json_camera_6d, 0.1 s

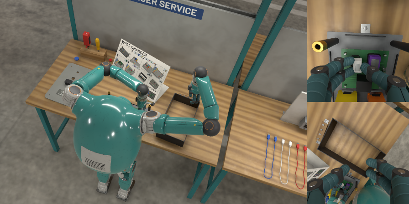R 231 -22 1778, -8 57 82, 24 81 -54, 30, tips 0 -24 146, 12 23 147, -12 23 146. L -81 63 1993, -7 58 81, -32 76 -57, 9, tips 0 12 144, 12 -14 146, -12 -13 147. Base. Camera 1737, 8 -58 -81
{"right": {"position": [0.231, -0.022, 1.778], "rotation": [0.968, -0.150, 0.204, 0.239, 0.807, -0.540], "gripper": 0.030, "thumb": [0.000, -0.024, 0.146], "index": [0.012, 0.023, 0.147], "middle": [-0.012, 0.023, 0.146]}, "left": {"position": [-0.081, 0.063, 1.993], "rotation": [0.946, 0.297, -0.132, -0.318, 0.756, -0.572], "gripper": 0.009, "thumb": [0.000, 0.012, 0.144], "index": [0.012, -0.014, 0.146], "middle": [-0.012, -0.013, 0.147]}, "base": [0.000, 0.000, 0.000]}

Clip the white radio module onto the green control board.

{"right": {"position": [0.231, -0.022, 1.778], "rotation": [0.967, -0.150, 0.204, 0.239, 0.807, -0.540], "gripper": 0.030, "thumb": [0.000, -0.024, 0.146], "index": [0.012, 0.023, 0.147], "middle": [-0.012, 0.022, 0.146]}, "left": {"position": [-0.081, 0.062, 1.997], "rotation": [0.945, 0.302, -0.126, -0.318, 0.758, -0.570], "gripper": 0.000, "thumb": [0.000, -0.025, 0.118], "index": [0.012, 0.020, 0.126], "middle": [-0.012, 0.023, 0.125]}, "base": [0.000, 0.000, 0.000]}
